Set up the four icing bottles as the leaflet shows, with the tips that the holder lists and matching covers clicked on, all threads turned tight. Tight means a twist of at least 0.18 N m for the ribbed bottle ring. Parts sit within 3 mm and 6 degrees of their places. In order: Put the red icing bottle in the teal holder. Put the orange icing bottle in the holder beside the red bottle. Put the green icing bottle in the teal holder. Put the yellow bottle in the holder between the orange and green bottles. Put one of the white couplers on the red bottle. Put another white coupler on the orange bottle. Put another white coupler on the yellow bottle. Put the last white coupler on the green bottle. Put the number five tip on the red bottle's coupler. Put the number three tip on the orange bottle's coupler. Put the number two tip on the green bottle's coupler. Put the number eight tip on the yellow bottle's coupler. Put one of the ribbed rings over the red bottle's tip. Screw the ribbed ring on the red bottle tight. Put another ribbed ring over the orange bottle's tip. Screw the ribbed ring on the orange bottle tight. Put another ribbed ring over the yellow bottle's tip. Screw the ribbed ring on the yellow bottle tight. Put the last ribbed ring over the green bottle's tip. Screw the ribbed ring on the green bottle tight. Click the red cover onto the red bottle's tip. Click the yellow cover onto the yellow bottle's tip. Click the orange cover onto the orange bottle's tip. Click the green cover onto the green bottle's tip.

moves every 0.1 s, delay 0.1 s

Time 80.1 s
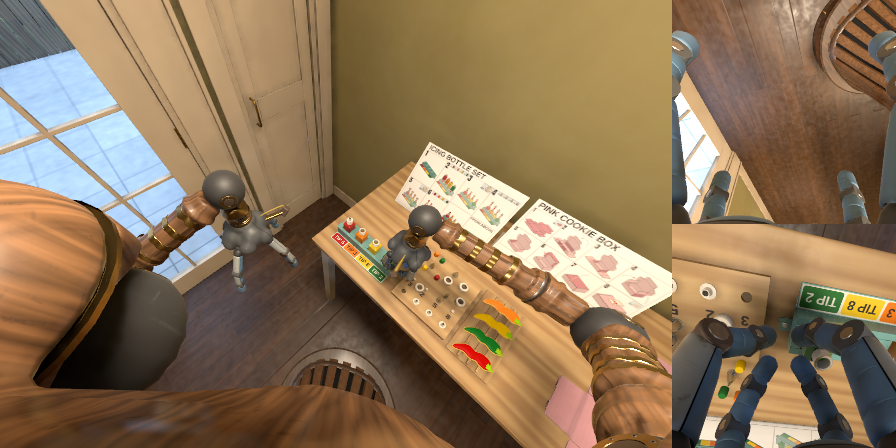C556 R560705337499600501482499598028t500476679i524500679m500524679r476500679e640637269 L445670333500600499596500472195t500610679i610500679m500390679r390500679e364638280

R528524465499495499500
R525524466499496500500
R520523473
R514521481
R508517489
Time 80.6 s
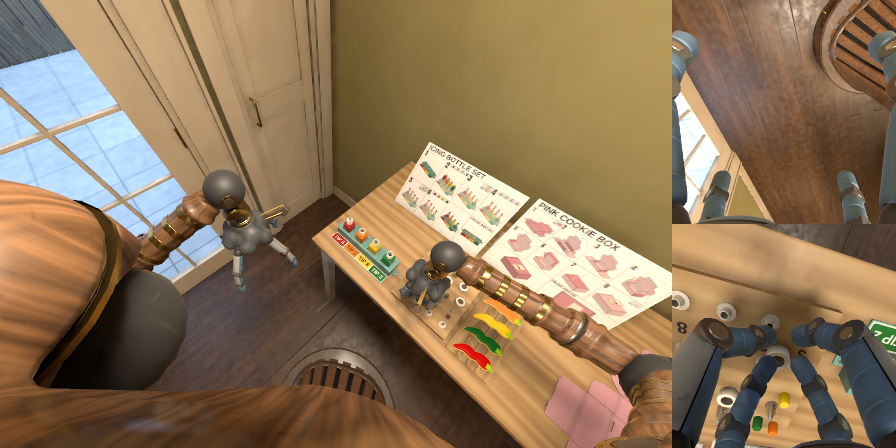C556 R574718319499600501475499597028t500476679i524500679m500524679r476500679e650636248 L445670334500600499596500472195t500610679i610500679m500390679r390500679e364638280

R503511495
R501505499
hold
hold
hold
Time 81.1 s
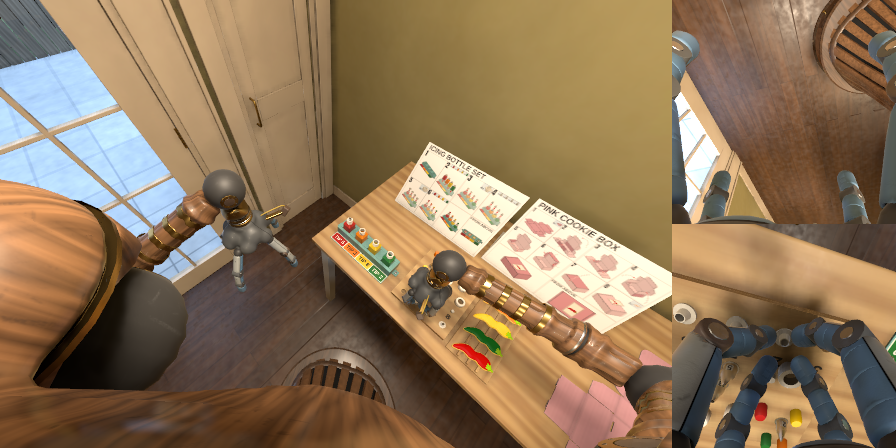C556 R576724317500600500475500597028t500476679i524500679m500524679r476500679e650636245 L445670334500600499596500472195t500610679i610500679m500390679r390500679e364638280

hold
hold
R499500499
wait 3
R500504499
R501508500
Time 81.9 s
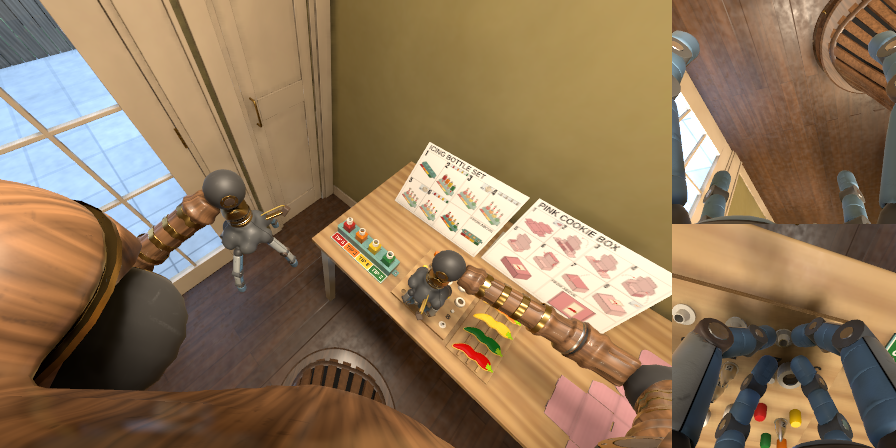C556 R576724317500600500475500597028t500476679i524500679m500524679r476500679e650636245 L445670334500600499596500472195t500610679i610500679m500390679r390500679e364638280

R500509500
R500508499
R500505498
hold
hold
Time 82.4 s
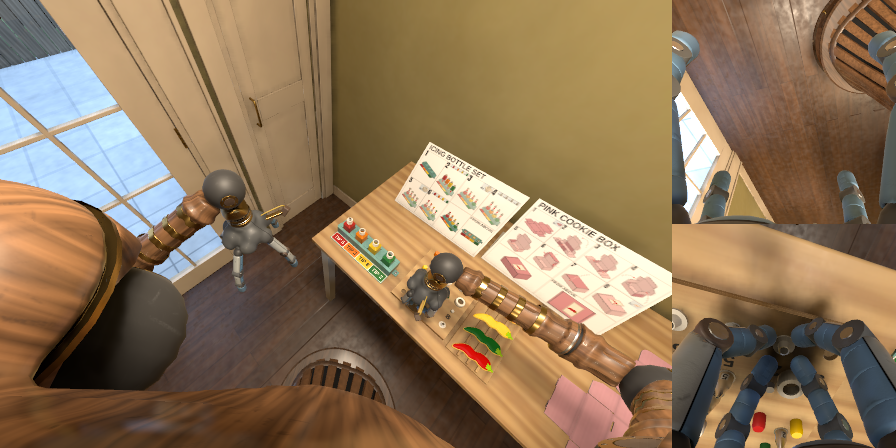C556 R576728317500600500475500597028t500476679i524500679m500524679r476500679e649638245 L445670334500600499596500472195t500610679i610500679m500390679r390500679e364638280

hold
Rt500506500i494500500m500494500r505500500
hold
Rt500506500i494500500r505500500
Rt500506499i493500499m500494499r506500499
Rt500506500i494500500m500494500r505500500
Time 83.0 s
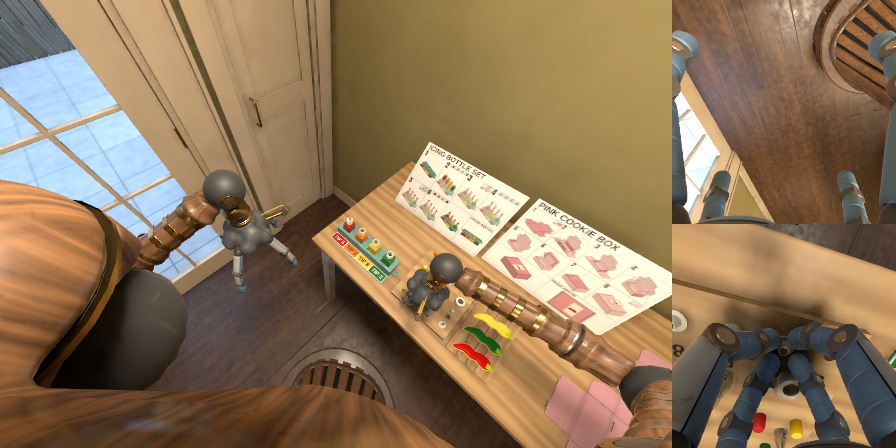C556 R576728317500600500475500597018t500482679i519500679m500519679r481500679e649638245 L445670334500600499596500472195t500610679i610500679m500390679r390500679e364638280

Rt500506500i494500500m500494500r505500500
Rt500505500i494500500m500494500r505500500
R500500499500501500500t500500499i498500499m500499499r506500499
R500502499t500504498i495500497m500495497r504500498
Rt500507496i491500494m500491494r507500495
